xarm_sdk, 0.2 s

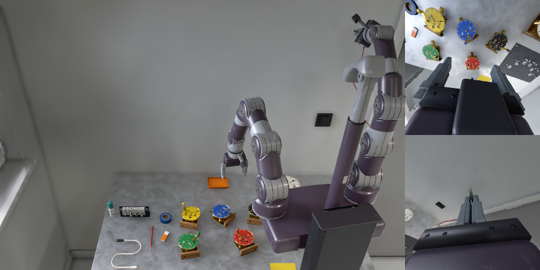R 459 -278 1002, 91 -19 -36, 20 -55 81, 7. L 438 222 336, 0 0 -100, 0 -100 0, 94. Base. Camera -980 669 1645, 79 -16 -59, -20 -98 1
right.set_servo_cartesian([459.0, -277.9, 1002.1, 114.0, -27.5, 66.5])
right.set_gripper_position(59)
left.set_servo_cartesian([438.0, 221.8, 335.6, 180.0, 0.1, 0.0])
left.set_gripper_position(850)
base.move(0.0, 0.0, 0.0)

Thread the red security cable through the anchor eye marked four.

right.set_servo_cartesian([459.0, -277.9, 1002.2, 113.9, -27.4, 66.5])
right.set_gripper_position(2)
left.set_servo_cartesian([438.0, 221.9, 335.6, 180.0, 0.1, 0.0])
base.move(0.0, -0.1, 0.0)
